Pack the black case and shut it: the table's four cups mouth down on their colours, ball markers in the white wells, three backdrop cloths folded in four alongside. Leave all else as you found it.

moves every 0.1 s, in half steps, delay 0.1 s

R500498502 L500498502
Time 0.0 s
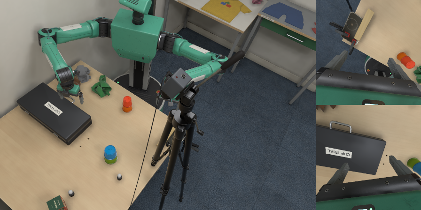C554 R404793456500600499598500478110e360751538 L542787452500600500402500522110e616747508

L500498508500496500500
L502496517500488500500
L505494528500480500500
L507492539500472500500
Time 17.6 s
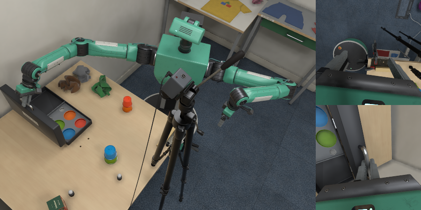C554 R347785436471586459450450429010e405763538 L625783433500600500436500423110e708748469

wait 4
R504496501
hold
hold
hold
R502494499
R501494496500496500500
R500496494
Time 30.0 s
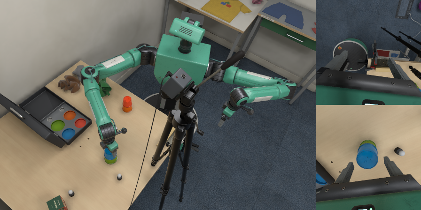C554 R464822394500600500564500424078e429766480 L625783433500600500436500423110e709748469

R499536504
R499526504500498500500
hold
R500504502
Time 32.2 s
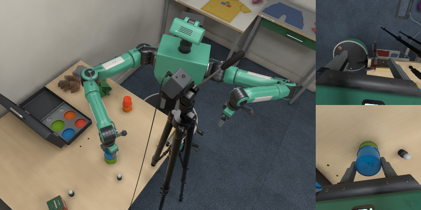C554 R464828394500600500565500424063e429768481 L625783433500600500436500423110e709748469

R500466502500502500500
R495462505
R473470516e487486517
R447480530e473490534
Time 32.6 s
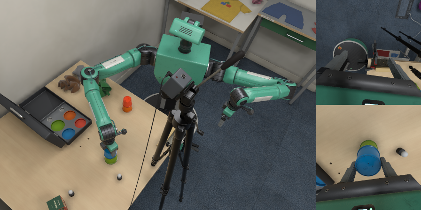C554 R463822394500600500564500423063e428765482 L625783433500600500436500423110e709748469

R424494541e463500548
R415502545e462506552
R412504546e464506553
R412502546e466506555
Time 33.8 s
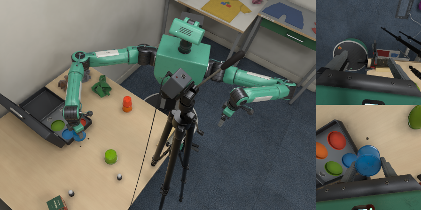C554 R411823421500600500564500423063e409769516 L625782433500600500436500423110e708749469

R438518534
R445520531e493502519
R454520528
R466514520500500500500
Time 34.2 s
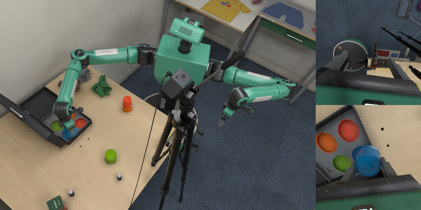C554 R398828428500600500564500423063e407770521 L625782433500600500436500423110e709748469

R483508512
hold
hold
hold
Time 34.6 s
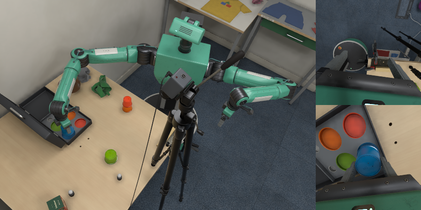C554 R395829430500600500564500423063e407770522 L625782433500600500436500423110e709748469

hold
hold
R504496501
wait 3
R500502502
R500508502
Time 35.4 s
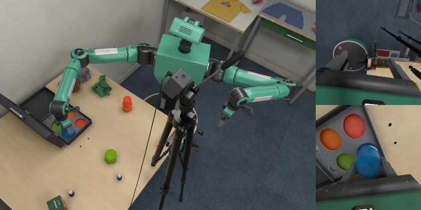C554 R395829430500600500564500423063e407770522 L625782433500600500436500423110e709748469

R498516501
R498520501
R498520501
R498518501
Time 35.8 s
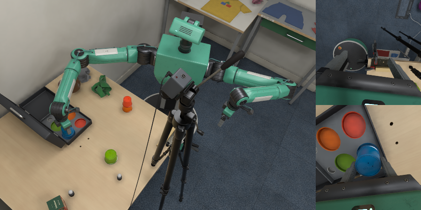C554 R394833430500600500564500423063e407772522 L625782433500600500436500423110e709748469

R498516501
R498512501
hold
R502500500
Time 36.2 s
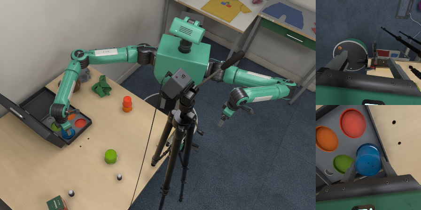C554 R393836429500600500564500423063e407773521 L625782433500600500436500423110e709748469

hold
hold
hold
R500500502
R500504502
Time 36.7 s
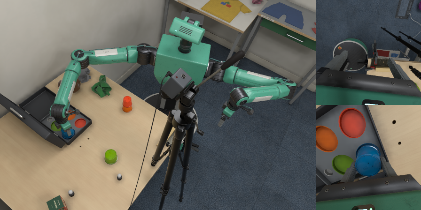C554 R394837429500600500564500423063e407773521 L625782433500600500436500423110e709748469

R501506502
R501506502
R501506502
R502506500
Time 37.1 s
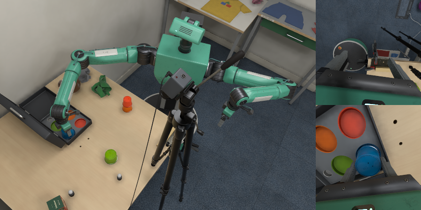C554 R394839430500600500564500423063e407773521 L625782433500600500436500423110e709748469

R502506500
R502506500
R500508502
R500506502
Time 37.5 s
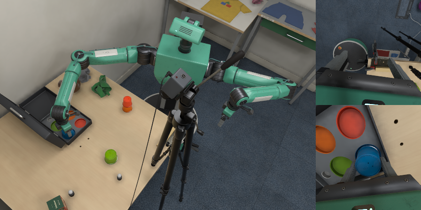C554 R394840429500600500564500423063e407774521 L625782433500600500436500423110e709748469

R501506502
R501506502
R501506502
R500508502
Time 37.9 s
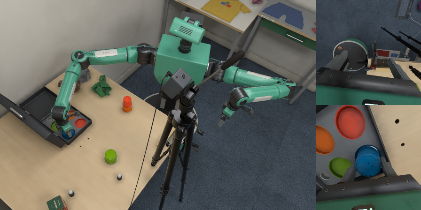C554 R394842429500600500564500423063e407774521 L625782433500600500436500423110e709748469

R501498502
hold
hold
hold
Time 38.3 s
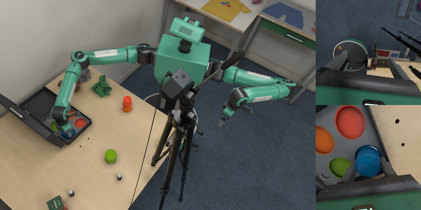C554 R394842430500600500564500423063e407774521 L625783433500600500436500423110e709748469

hold
hold
R500498500500500500507
hold
hold
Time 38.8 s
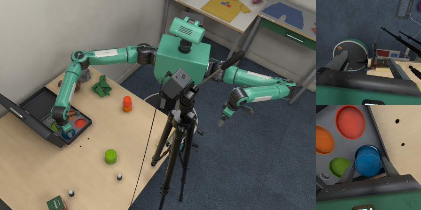C554 R394842429500600500564500423070e407774521 L625782433500600500436500423110e709748469

R501496502
hold
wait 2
R501476502
R501456502
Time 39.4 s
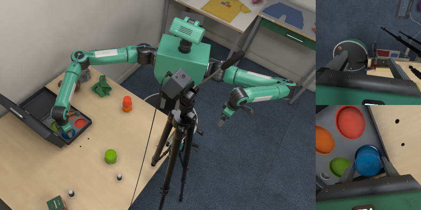C554 R394840430500600500564500423070e407774521 L625783433500600500436500423110e709748469

R501444502
R502448500
R502466500
hold
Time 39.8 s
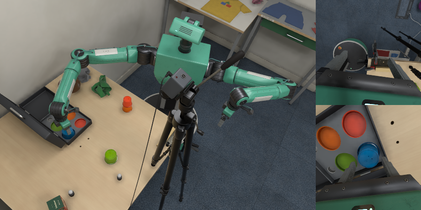C554 R394831430500600500564500423070e407772522 L625782433500600500436500423110e709748469

R501496502
hold
R504496499
R519496490
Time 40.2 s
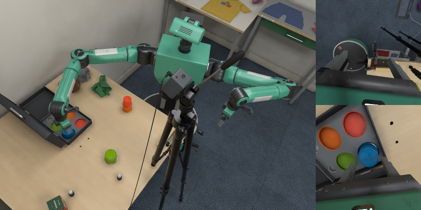C554 R394830430500600500564500423070e407772522 L625782433500600500436500423110e709748469

R540494481498500500505
R561492470
R575488463500500500503
R583488457
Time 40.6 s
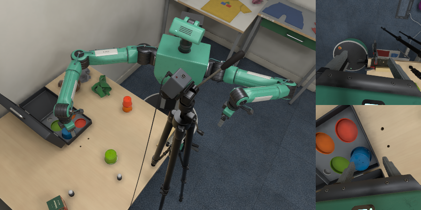C554 R405829424500600500564500423079e408771517 L625782433500600500436500423110e709748469

R585488457500498500503e517490449
R582488459e519488447
R582488459e521492448
R582492459e524496446
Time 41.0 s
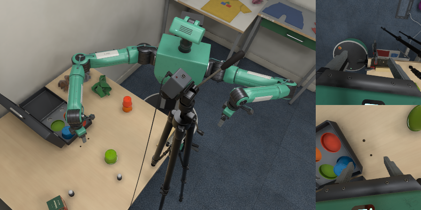C554 R422827414500600500565500424082e412769507 L625783433500600500436500423110e709748469

R584494459
R584500461
R584504461500500500503
R584508461
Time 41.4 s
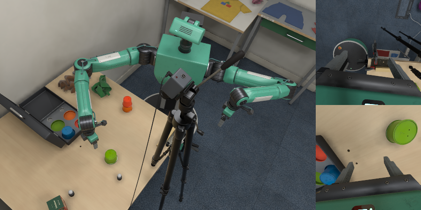C554 R440827406500600500565500424085e418769496 L625783433500600500436500423110e709748469

R586508462
R583508463
R583506465
R569506470e535496457
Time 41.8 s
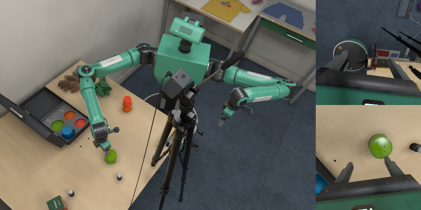C554 R457829397500600500565500424085e425770485 L625783433500600500436500423110e709748469

R553506478e529498466
R528502488
hold
hold
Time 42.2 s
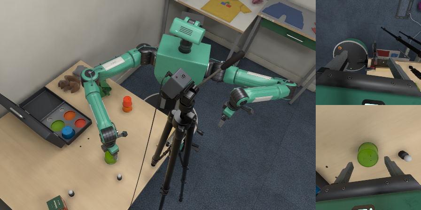C554 R465830394500600500565500424085e429769480 L625783433500600500436500423110e709748469

hold
hold
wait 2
R497498503
hold
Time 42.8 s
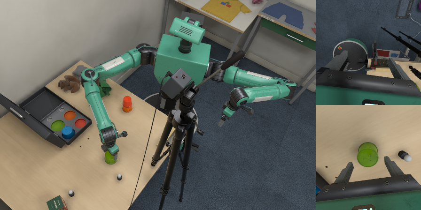C554 R464830394500600500565500424085e429769480 L625783433500600500436500423110e709748469

hold
hold
R500508500
R500516500498500500497
R500528502
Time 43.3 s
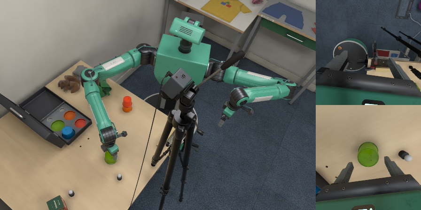C554 R464831394500600500565500424083e429770480 L625783433500600500436500423110e709748469

R500534502
R500536500500502500500
R502534500
R502530500
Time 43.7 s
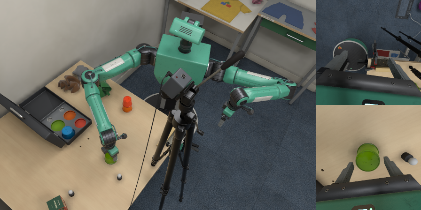C554 R464839394500600500564500423082e429774480 L625783433500600500436500423110e709748469

R500522502
R500510502
R500502502
hold
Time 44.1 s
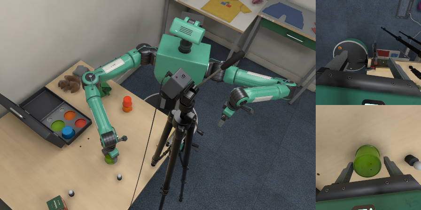C554 R464843394500600499564500423082e429775480 L625783433500600500436500423110e709748469

hold
R500498502500500500497
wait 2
R500498502500500500497
hold
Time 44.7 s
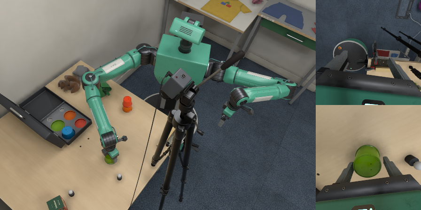C554 R464843394500600500564500423076e429775480 L625783433500600500436500423110e709748469

R500498502500500500497
hold
R500498502500500500497
hold
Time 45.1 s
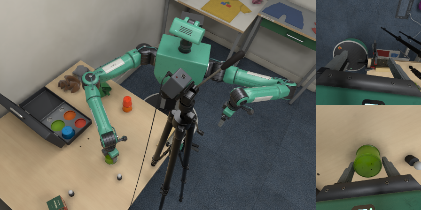C554 R464843394500600500564500423070e429775480 L625783433500600500436500423110e709748469

R500498502500500500497
hold
R500498502500500500497
hold
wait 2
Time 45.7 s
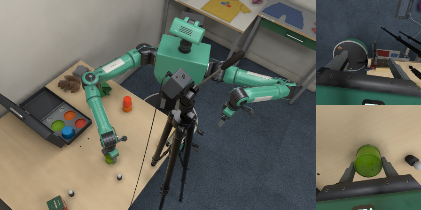C554 R464843394500600500564500423067e429775479 L625783433500600500436500423110e709748469

hold
R500484502
R500466502
R500448502
R497440503
R485442511
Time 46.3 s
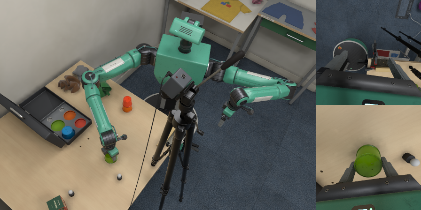C554 R464835394500600500564500423067e429771480 L625783433500600500436500423110e709748469

R470452519
R447464532
R426476541
R414484546e462492554
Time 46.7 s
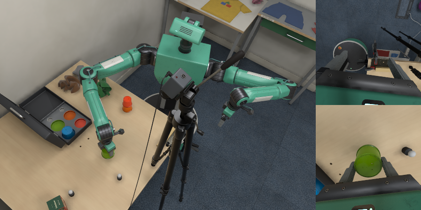C554 R456827398500600500564500423067e423769488 L625783433500600500436500423110e709748469

R414486548e462492561
R416486549e465498559
R416486549500500500500e469498556
R414486548
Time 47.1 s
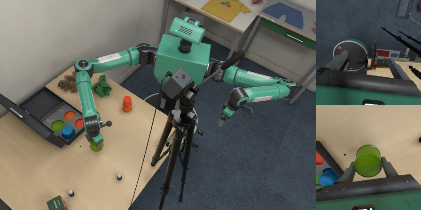C554 R438824408500600500564500424067e415767501 L625782433500600500436500423110e709748469

R414488548
R414484546
R414488548
R413490550
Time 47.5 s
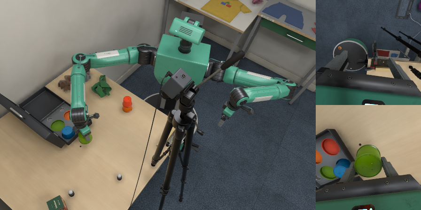C554 R420821418500600499564499424067e410768513 L625782433500600500436500423110e709748469

R416494549
R414498548
R414500548
R414500548e491502535
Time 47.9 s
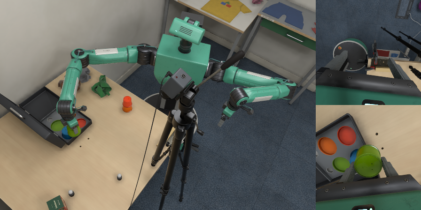C554 R402821428500600499565499424067e407769523 L625782433500600500436500423110e709748469

R416500549e493498529
R413500550e493502527
R416502547e496502524
R433510539
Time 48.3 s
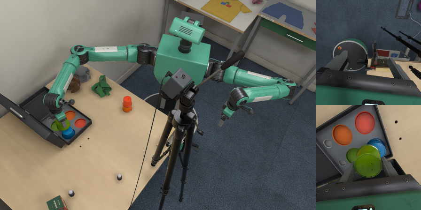C554 R384822438501600499564499423067e406769529 L625782433500600500436500423110e709748469

R449520531
R470530519
R487536509
R500540502
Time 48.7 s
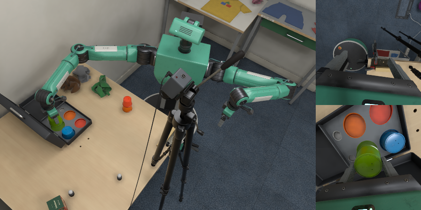C554 R374827443500600499564499424067e405771531 L625782433500600500436500423110e708748469

R501542502
R501534502
R501526502
R502512500
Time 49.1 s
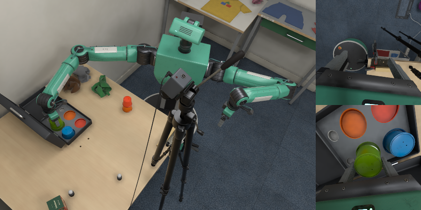C554 R374835443500600500564500423067e405773531 L625782433500600500436500423110e708748469

hold
hold
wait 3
R504496501
hold
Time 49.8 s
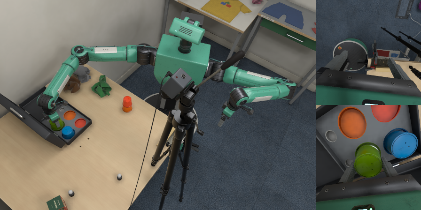C554 R374836443500600499564500423067e405773531 L625782433500600500436500423110e708748469

hold
hold
R502500500
R502502500
R501506502
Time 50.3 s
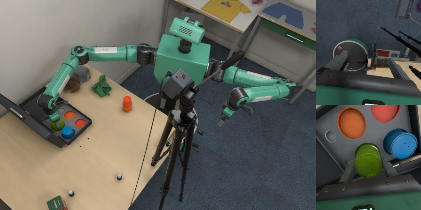C554 R374837443500600499564500423067e405774531 L625782433500600500436500423110e708748469

R501506502
R501506502
R500504500
R500504500
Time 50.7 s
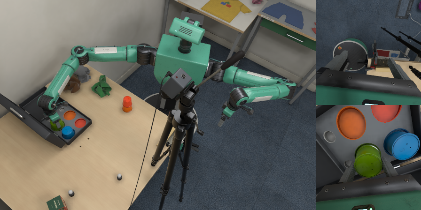C554 R374839443500600500564500423067e405774531 L625782433500600500436500423110e708748469

R502506500
R501506502500500500500
R501506502
R500506502
